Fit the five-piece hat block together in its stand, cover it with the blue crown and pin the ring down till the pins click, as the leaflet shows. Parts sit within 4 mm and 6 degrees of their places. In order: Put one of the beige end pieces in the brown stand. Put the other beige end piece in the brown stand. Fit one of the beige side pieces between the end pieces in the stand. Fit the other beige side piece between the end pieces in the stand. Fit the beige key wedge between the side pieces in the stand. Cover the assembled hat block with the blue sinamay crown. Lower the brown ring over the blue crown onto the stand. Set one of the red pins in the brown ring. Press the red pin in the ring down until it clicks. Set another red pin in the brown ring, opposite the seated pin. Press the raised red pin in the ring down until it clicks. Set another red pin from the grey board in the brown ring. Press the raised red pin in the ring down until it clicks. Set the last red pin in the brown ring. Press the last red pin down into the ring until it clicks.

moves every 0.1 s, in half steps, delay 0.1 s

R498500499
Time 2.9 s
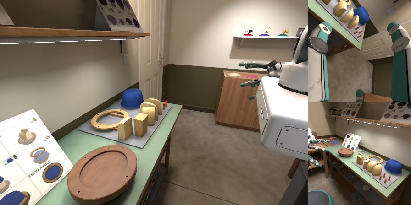C523 R618545439432545558562493578158t500410647i585472647m553573647r447573647l415472647e635422376

B502497501
B507490504
R498500503 B513481508
B520471511
B526462515
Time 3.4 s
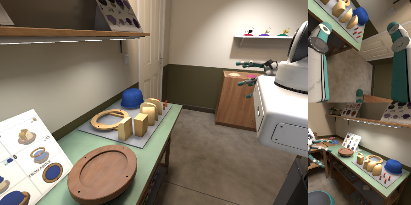C523 R616544444431545557560493579158t500410647i585472647m553573647r447573647l415472647e634422381

B531456518
B535451520
B537448521
B538446522
B538447522
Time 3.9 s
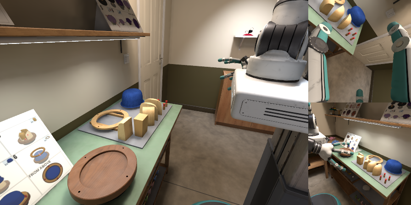C523 R604545476427545551555493584158t500410647i585472647m553573647r447573647l415472647e627422411

B536449520
B533453519
B529459517
B524466514
B518475510
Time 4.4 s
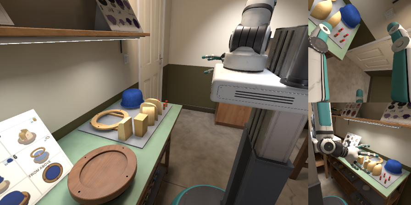C523 R590545506423545546548494587158t500410647i585472647m553573647r447573647l415472647e617422444

B511484507
hold
hold
hold
hold
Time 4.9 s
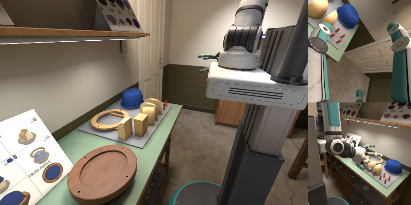C523 R586545512423545545547493588158t500410647i585472647m553573647r447573647l415472647e613422453

hold
hold
hold
R499498499
hold
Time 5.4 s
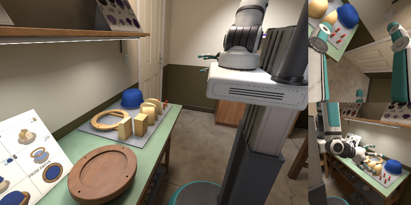C523 R587545512423545545547493588158t500410647i585472647m553573647r447573647l415472647e614422453

hold
hold
R499508499e500508500
R499522499e500524500
R497538500e501538501
R499548501e504546507
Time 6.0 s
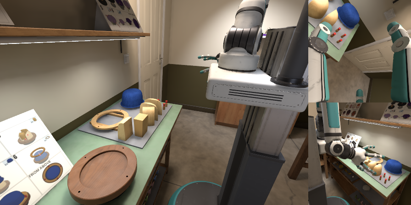C523 R587547511423545545547493588158t500410647i585472647m553573647r447573647l415472647e614424453

R500550500e505548509
R499544499e503544503
R499542499e500542500
R497540500e499542499
R497540500e499542499
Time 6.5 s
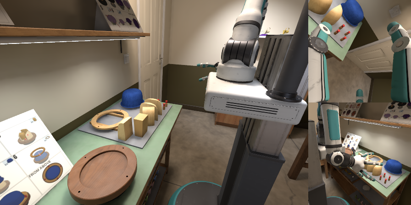C523 R587560512423545545547493588158t500410647i585472647m553573647r447573647l415472647e615436454

R499540499e499540499
R499536499e497538494
R499524499e492530488
hold
hold
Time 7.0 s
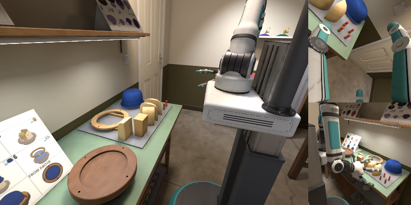C523 R587570512423545545547494588158t500410647i585472647m553573647r447573647l415472647e614447453

hold
hold
hold
Ri501500500l499500500
Ri506498497l494498497
Ri515495492l485495492
